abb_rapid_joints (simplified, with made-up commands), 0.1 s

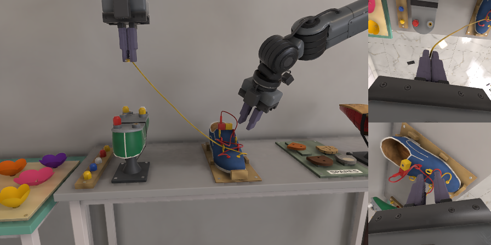R joints 37 33 -96 104 -12 -59 -21, 356 -42 142, 44 17 -88, -66 -60 -45, 21. L joints 84 62 -108 136 -75 -19 -23, 286 265 325, 0 0 -100, -9 -100 0, 6. Torso joints 654. Base. Camera -310 172 311, 97 -5 -24, -6 -100 -2
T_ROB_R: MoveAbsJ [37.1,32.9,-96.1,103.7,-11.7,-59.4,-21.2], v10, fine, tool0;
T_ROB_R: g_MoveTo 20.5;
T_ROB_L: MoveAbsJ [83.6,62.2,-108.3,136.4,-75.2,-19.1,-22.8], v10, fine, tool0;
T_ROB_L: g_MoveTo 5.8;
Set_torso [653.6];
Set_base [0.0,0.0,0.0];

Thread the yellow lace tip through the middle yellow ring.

T_ROB_R: MoveAbsJ [40.7,35.3,-95.8,104.8,-20.7,-54.2,-26.2], v150, fine, tool0;
T_ROB_L: MoveAbsJ [82.8,61.5,-108.3,136.2,-74.4,-20.4,-20.5], v40, fine, tool0;
T_ROB_L: g_MoveTo 0.0;
